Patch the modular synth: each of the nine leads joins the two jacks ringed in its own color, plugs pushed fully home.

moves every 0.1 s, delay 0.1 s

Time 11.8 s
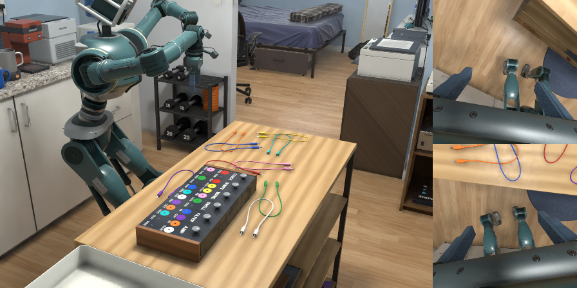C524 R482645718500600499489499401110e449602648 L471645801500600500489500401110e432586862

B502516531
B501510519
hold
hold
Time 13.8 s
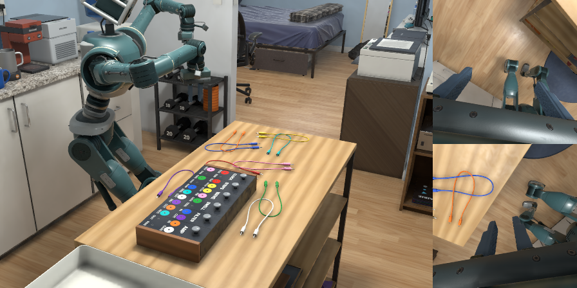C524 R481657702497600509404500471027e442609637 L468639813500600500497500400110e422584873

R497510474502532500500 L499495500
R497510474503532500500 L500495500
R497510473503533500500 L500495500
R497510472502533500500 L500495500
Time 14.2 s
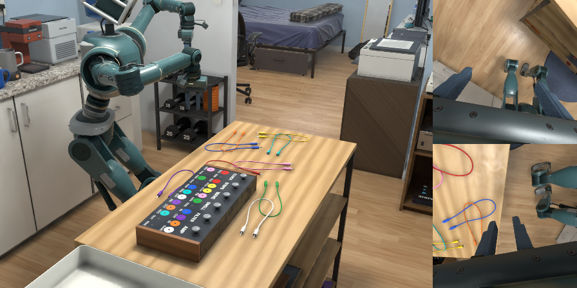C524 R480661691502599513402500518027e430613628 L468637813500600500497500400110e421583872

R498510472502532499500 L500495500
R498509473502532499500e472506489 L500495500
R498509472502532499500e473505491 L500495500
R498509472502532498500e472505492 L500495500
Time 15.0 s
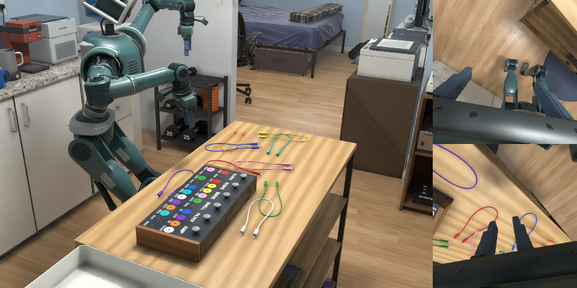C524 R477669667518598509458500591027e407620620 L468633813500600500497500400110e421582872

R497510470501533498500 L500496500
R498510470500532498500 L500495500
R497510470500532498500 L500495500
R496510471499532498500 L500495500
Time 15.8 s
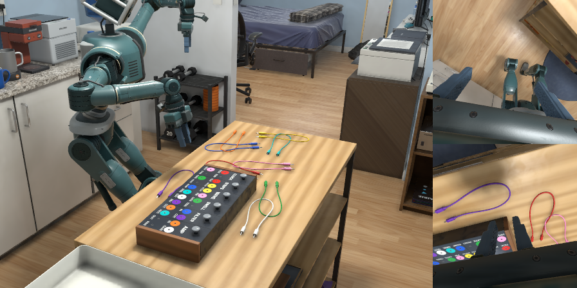C524 R474678641523596486551500586027e393624618 L468629813500600500497500400110e420581871

R495510470498532498500 L500495500
R495510470498533498500 L500495500
R495509471498533499500 L500495500
R494510471498533499500 L500495500
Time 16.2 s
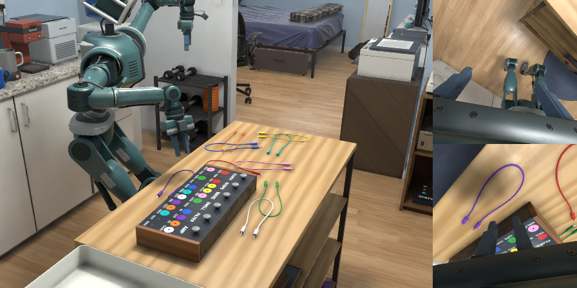C524 R472682629517595474585500553027e392624618 L468627813500600500497500400110e420580871

R494510471498532499500 L500495500
R493510471498532500500 L500495500
R494509472498532500500 L500495500
R494509473498531500500 L500495500
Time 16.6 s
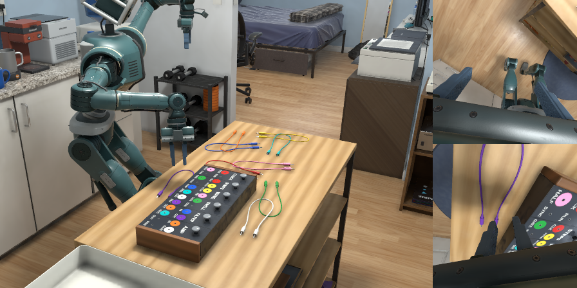C524 R469686616503594466600500508027e395624618 L468624813500600500497500400110e420579870

R494509476498529500500 L500495500
R495507481498523501500 L500496500
R497505486498516501500 L500496500
R498502493499509500500 L500497500
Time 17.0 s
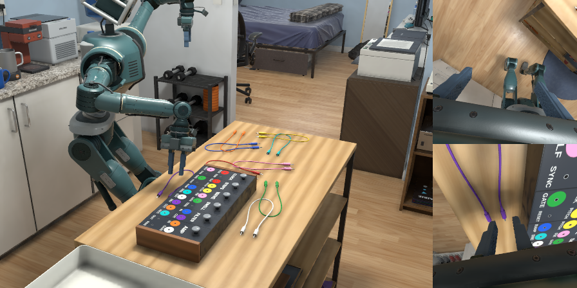C524 R467689607489593465595500470027e400624618 L468622813500600500497500400110e420578870

R499501498
hold
R500500500
R499502500
R496511496500498500500
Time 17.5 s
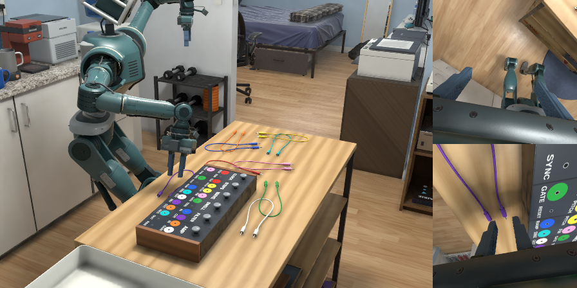C524 R467690605487593465594500465027e401624619 L468622813500600500497500400110e419578870

R494521493500496500500
R493526490
R494525490500498500500
R496522492
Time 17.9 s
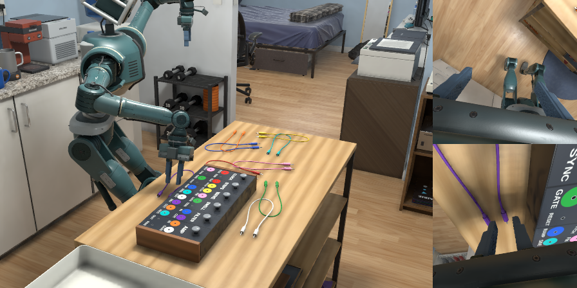C524 R465697603488593465595500469027e399625618 L468622813500600500497500400110e419578870

R498518495
R500513497
R500509498
R500505499
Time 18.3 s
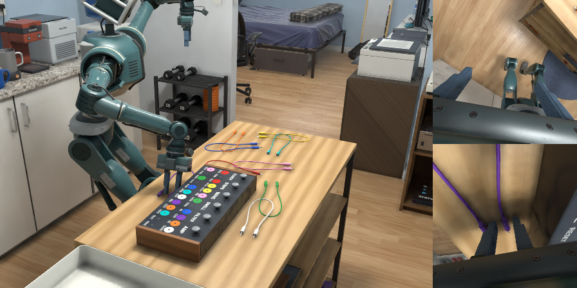C524 R463705600488593464595500469027e400626619 L468622813500600500497500400110e419578870

hold
L500500499
R499503499500500500472
hold
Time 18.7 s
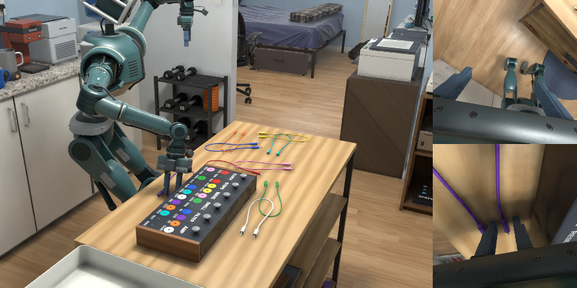C524 R463705600488593464595500470027e401626619 L468622813500600500497500400110e419578870

hold
hold
hold
hold
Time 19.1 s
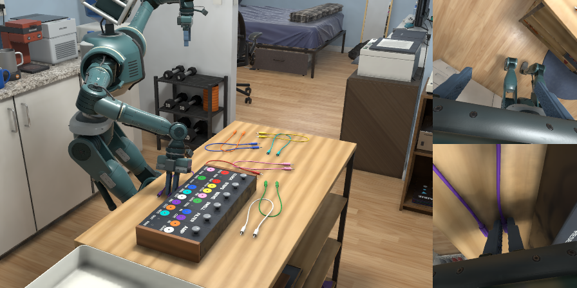C524 R463705600488593464595501469011e400626619 L468622813500600500497500400110e419578870

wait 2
R501491499500500500500
R501478498501501500500
R500466495503505499500
R501462491505509498500
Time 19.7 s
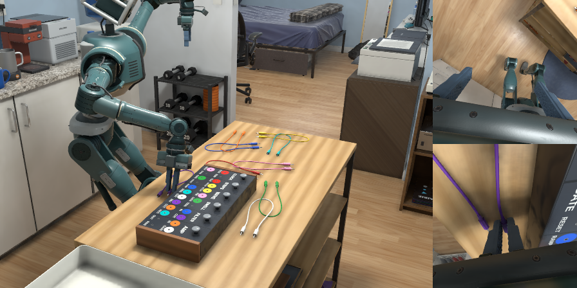C524 R463700600488593466595501468011e399625618 L468622813500600500497500400110e419578870

R503459484509515496500
R505458477513521494500
R506458473515525491500
R508461471514526489500
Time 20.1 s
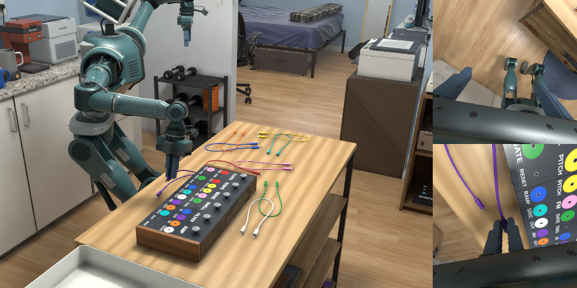C524 R465682592488598483584501446011e398624618 L468622813500600500497500400110e419578870

R509467470513527487500
R509475469512527486500
R509482468511528485500
R510488467509528484500
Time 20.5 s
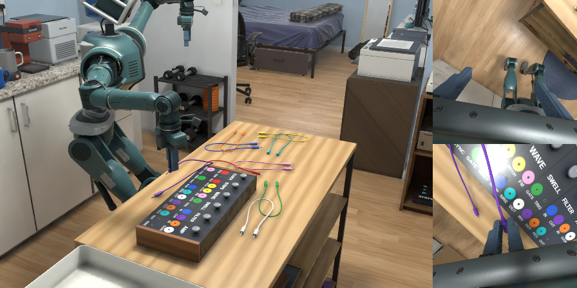C524 R468669580506600505556501417011e403622619 L468622813500600500497500400110e419578870

R511493466507527483500
R511496464505527482500
R510497464503528482500
R509497463502528482500
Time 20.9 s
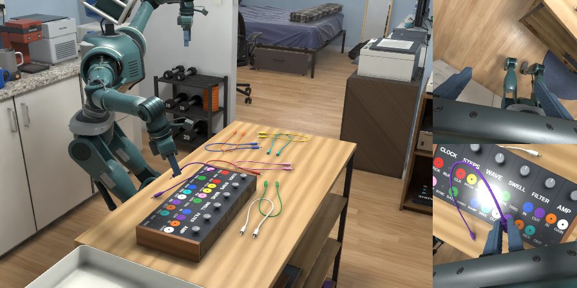C524 R473667565533594507519500402011e408622620 L468622813500600500497500400110e419578870

R509497463500527481500
R509496462498527481500
R508496461496527482500
R508496461495527482500
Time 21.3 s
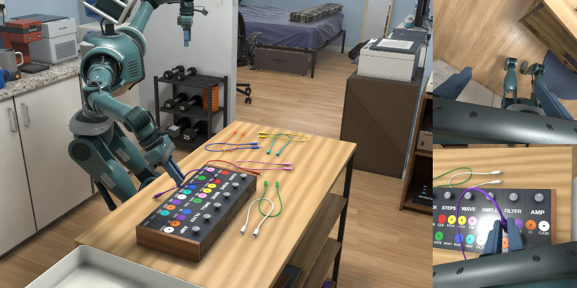C524 R477665549557582488479500402011e406623619 L468622813500600500497500400110e419578870

R507498465494525484500
R504502471493523486500
R503510485494517490500
R501518498496511494500
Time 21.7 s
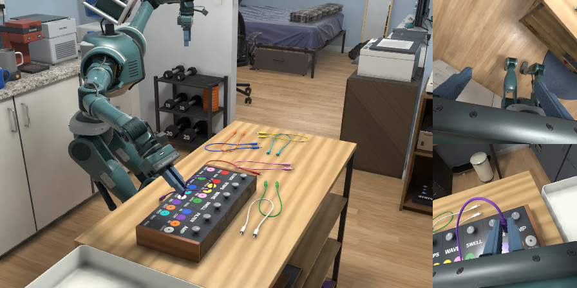C524 R479665536564565459446500416011e401625619 L468622813500600500497500400110e419578870

R499524510498505497500
R498526516499502499500
R498523516
R499516512
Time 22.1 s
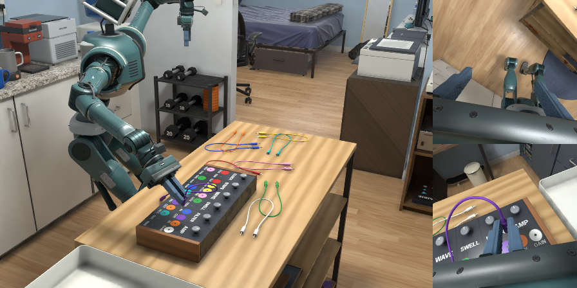C524 R479675540563561453440500420011e394624618 L468622813500600500497500400110e419578870

R500509507
R500503502
hold
hold
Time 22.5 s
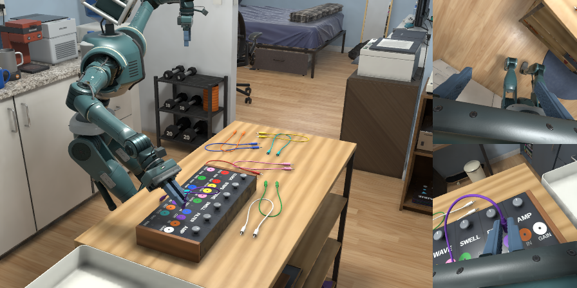C524 R479678542563562453440500420011e392624618 L468622813500600500497500400110e419578870

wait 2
R498504503495500494500
R496507505491500488500
R494506503491500489500
R495502501494500493500e490506501 Le500500500
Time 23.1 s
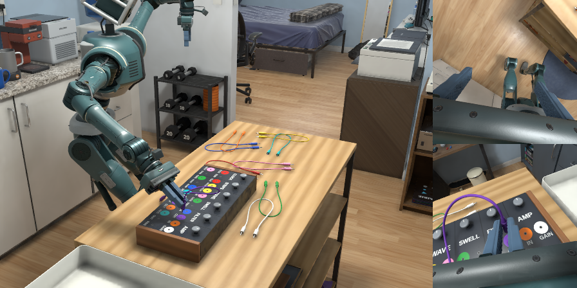C524 R478680543568553449440499420011e390623618 L468622813500600500497500400110e419578870

R497502502496500495500e490511501 Le500500500
R496501501496500495500
R495502500496500496500e489517503
R499505503496499496500e489521504
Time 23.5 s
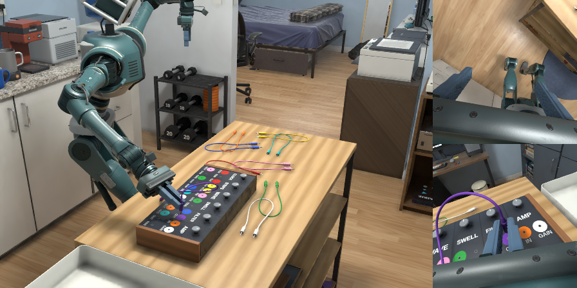C524 R476681543572542445440499420011e385626619 L468622813500600500497500400110e419578870

R502505504e495515502
Re498507501
hold
hold
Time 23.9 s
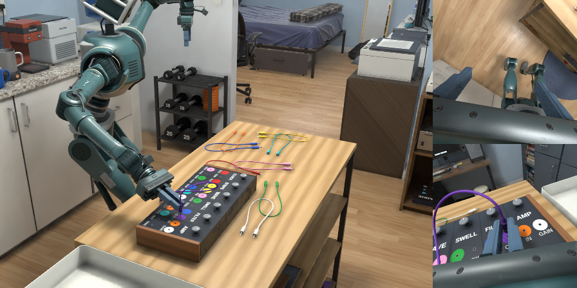C524 R476683545574538444441498420011e383632619 L468622813500600500497500400110e419578870

R501499500
hold
R501499500500500499500
R500500500
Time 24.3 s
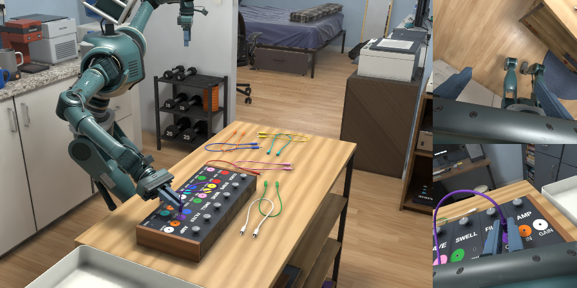C524 R476682545574538445441498419011e383632619 L468622813500600500497500400110e419578870

hold
hold
hold
R500501500500501500500
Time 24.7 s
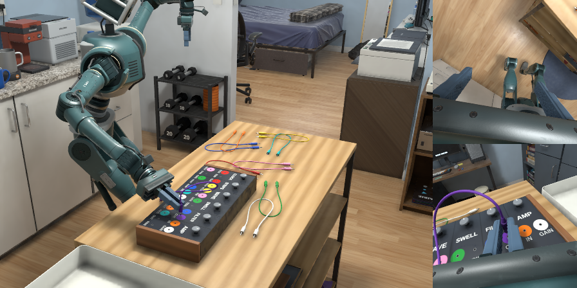C524 R476682545574537445441498419011e382633620 L468622813500600500497500400110e419578870

R499502500
R500503500
R500505500
R500506500e504500499
